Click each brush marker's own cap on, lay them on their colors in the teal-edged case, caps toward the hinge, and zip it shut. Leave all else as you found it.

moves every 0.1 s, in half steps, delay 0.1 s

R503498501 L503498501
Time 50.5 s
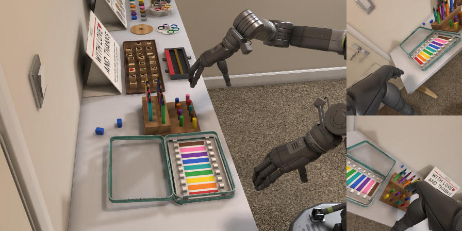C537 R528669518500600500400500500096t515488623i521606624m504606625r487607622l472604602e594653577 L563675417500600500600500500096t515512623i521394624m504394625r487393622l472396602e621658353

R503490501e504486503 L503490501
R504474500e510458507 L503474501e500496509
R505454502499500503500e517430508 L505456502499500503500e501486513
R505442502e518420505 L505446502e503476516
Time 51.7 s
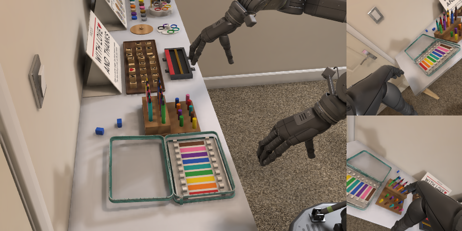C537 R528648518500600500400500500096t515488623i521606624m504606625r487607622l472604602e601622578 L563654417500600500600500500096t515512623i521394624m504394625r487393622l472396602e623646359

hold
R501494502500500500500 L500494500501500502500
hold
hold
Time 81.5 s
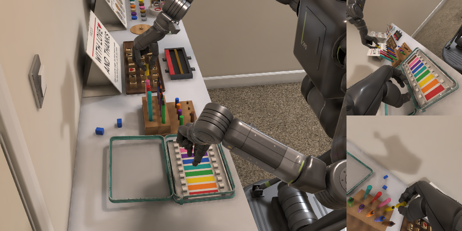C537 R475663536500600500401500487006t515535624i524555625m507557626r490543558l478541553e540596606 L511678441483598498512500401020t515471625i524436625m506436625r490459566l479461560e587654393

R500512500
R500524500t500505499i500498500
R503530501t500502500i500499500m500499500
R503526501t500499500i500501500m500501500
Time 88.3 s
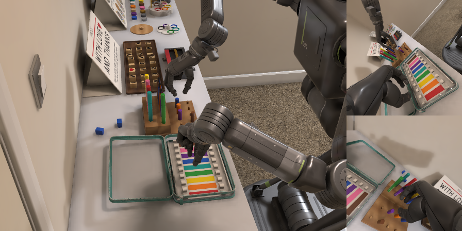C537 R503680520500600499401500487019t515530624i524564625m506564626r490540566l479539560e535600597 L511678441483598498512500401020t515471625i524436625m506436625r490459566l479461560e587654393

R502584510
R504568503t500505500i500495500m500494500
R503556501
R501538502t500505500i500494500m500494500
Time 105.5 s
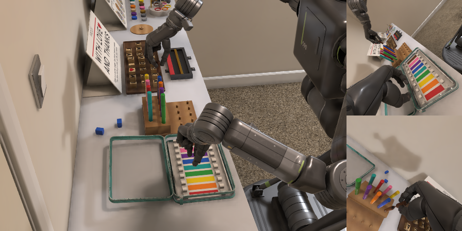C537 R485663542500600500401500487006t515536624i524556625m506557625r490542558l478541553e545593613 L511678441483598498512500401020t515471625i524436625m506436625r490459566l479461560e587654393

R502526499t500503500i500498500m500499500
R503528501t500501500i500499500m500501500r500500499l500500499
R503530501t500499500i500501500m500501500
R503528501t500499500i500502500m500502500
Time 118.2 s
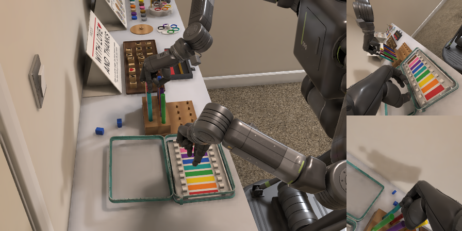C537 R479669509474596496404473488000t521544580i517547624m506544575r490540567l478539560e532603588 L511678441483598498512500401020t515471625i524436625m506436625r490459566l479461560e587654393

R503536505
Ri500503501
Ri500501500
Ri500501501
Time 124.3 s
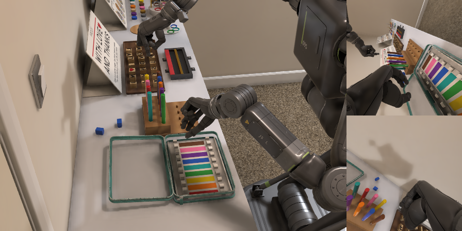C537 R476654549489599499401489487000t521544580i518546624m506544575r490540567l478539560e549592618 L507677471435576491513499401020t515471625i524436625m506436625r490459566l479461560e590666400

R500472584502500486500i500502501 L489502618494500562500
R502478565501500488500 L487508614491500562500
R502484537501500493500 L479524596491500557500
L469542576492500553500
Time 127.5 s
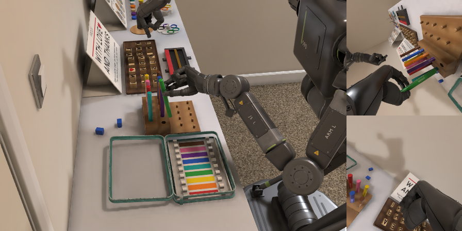C537 R476649568500600500401500487000t521544580i518547624m506544575r490540567l478539560e557592627 L492665502404525487513500401009t515465624i523441625m507442625r490458556l478459551e581681426

L522520434508500437500
L520520435508500437500
L519520436510498436500
L519520436510498436500
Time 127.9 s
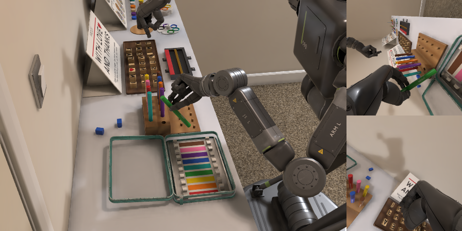C537 R476649568500600500401500487000t521544580i518547624m506544575r490540567l478539560e557592627 L497670488427567490512499401009t515465624i523441625m507442625r490458556l478459551e576671415

L518524434508500437500e489472481
L520530433509500438500
L522542430509500438500
L523554427507500444500
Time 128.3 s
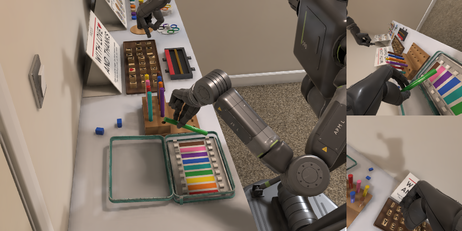C537 R476649568500600500401500487000t521544580i518547624m506544575r490540567l478539560e557592627 L502677475463593495512500401009t515465624i523441625m507442625r490458556l478459551e574664410

L521566431506500455500
L519570438504500465500
L519564451503500474500
L513544467501500484500
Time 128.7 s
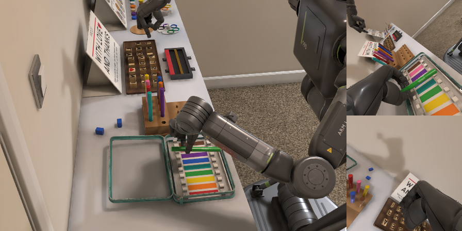C537 R476649568500600500401500487000t521544580i518547624m506544575r490540567l478539560e557592627 L508690461495600499512500401009t515465624i523441625m507442625r490458556l478459551e576664407

L508520483
L503504496499500498500
hold
hold
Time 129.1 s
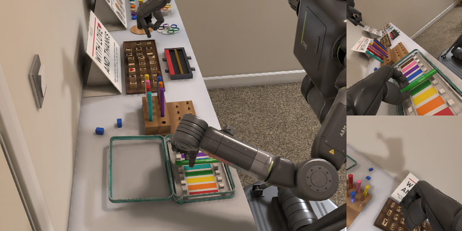C537 R476648568500600500401500487000t521544580i518547624m506544575r490540567l478539560e557592627 L509696456503600500512500401009t515465624i523441625m507442625r490458556l478459551e578664407

hold
Lt500491498m499505498r500499499l500499500
hold
L501496502
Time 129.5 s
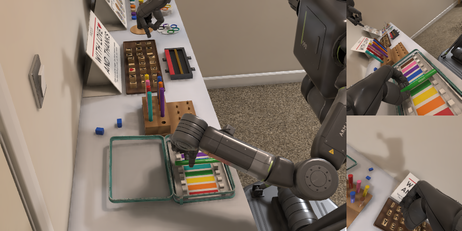C537 R476649568500600500401500487000t521544580i518547624m506544575r490540567l478539560e557592627 L509696457503600500512500401009t515466625i523441625m506442625r490457556l478458551e578664407

hold
hold
hold
L501512502
L501526502500502500500
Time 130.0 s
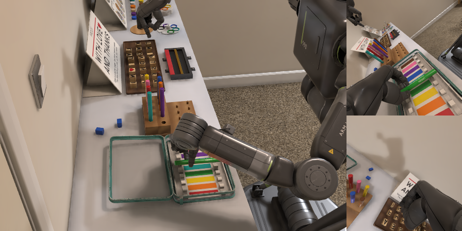C537 R476649568500600500401500487000t521544580i518547624m506544575r490540567l478539560e557592627 L509696457503600500512500401009t515466625i523442625m506442625r490457556l478458551e577664407

L501534502
L500530500501502497500t501492498i500503499m500504498
L500526500500500496500t500497500i500501500m500501500
L502524499500500496500t500501500i500499500m500499500
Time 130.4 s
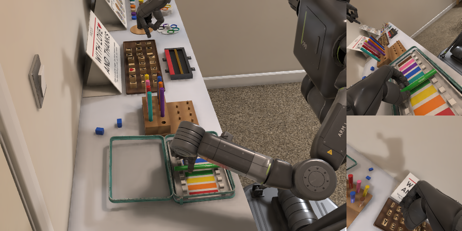C537 R476649568500600500401500487000t521544580i518547624m506544575r490540567l478539560e557592627 L509702457504600500511500401009t515466625i524441625m506442625r490457556l478458551e578666408

L502514499501500497500t500501500i500499500m500498500
Lt500502500i500498500m500498500
Lt500502500i500497500m500498500
Lt500503500r500501501l500500501
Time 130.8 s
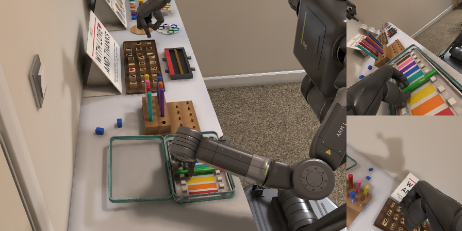C537 R476649568500600500401500487000t521544580i518547624m506544575r490540567l478539560e557592627 L509705457506600501511500401014t515468625i524440626m506440625r490457556l478458551e578667409

Lt500501499m500499500r500502504l501502503
Lm500499500l500501503
L502482499r500501506l501502505
L503454501r500501505l500500503
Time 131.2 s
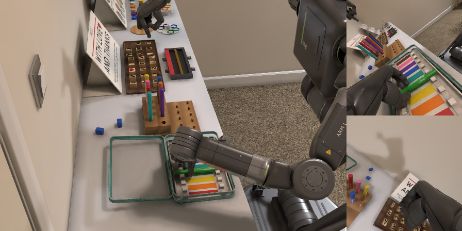C537 R476649568500600500401500487000t521544580i518547624m506544575r490540567l478539560e557592627 L509705457506600501511500401017t515469624i524438626m506438625r490459560l478460554e578667409

L501432515499500512500t500501500i500498500m500498500r500500504l500500503
L501428539497500526500r500500502l500500502
L501442564494500543500t500501500r500500502
L500456580492498554500l501500501
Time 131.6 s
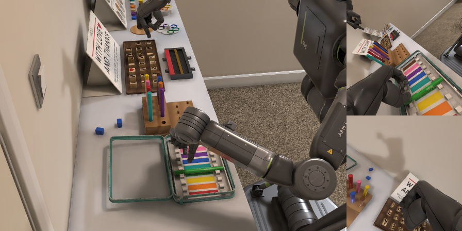C537 R476649568500600500401500487000t521544580i518547624m506544575r490540567l478539560e557592627 L508693462494600499511500401019t515470624i524436626m506436625r490460564l478460558e577665408

L498468585492500559500l501500501
L498472585493500561500
L498474585494500562500l500501501
L500474584494500562500
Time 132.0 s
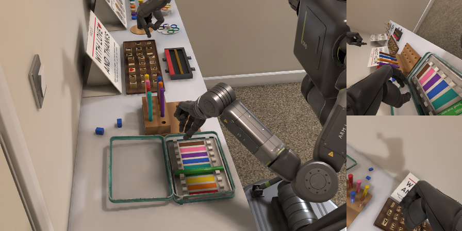C537 R476649568500600500401500487000t521544580i518547624m506544575r490540567l478539560e557592627 L506686479454589493512499401020t515470624i524436626m506436625r490460566l479460559e580669409

L498474585494500562500
L497474583494500562500e519554560
L494476582494500562500e523558569
L493480583492500563500e529558575
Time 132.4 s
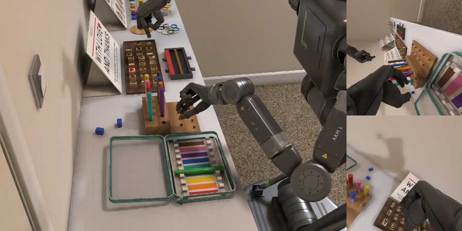C537 R476649568500600500401500487000t521544580i518547624m506544575r490540567l478539560e557592627 L504680496421561490512500401020t515470624i524436626m506436625r490460566l478461560e583678418

L485496580491500562500
L474520572492498559500
L465536558493500547500
L462536536496500533500
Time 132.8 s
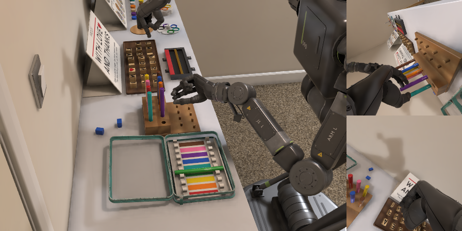C537 R476649568500600500401500487000t521544580i518547624m506544575r490540567l478539560e557592627 L499680512404524487513500401020t515470624i524436626m506436625r490460566l478461560e590690434

L457522511498500519500
L456512496
L466502494t500495500i500506500m500505500
L482500495
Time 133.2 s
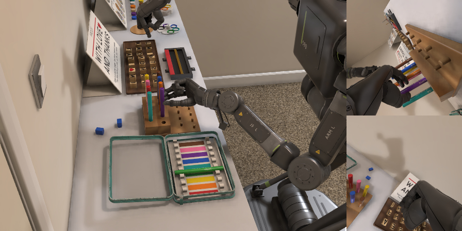C537 R476649568500600500401500487000t521544580i518547624m506544575r490540567l478539560e557592626 L490683515402512487513500401019t515470624i524436626m506436625r490460566l478461560e592693441

Lt500495500i500506500m500505500
L501498497t500500499i500504500m500505500
Lt500498499i500502499m500501499
Lt501492498i499503499m500502499r500500499l501500499
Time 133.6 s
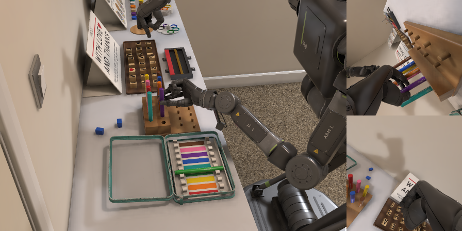C537 R476649568500600500401500487000t521544580i518547624m506544575r490540567l478539560e557592626 L489683515402512487513500401012t515468625i524442626m506442626r490460566l478461560e590692441

Lt501488497i499504498m500502498r500500497l501499497
Lt501490497
Li499505498m500504498r500500497l501500497
Lt501492498r500500497l501500498
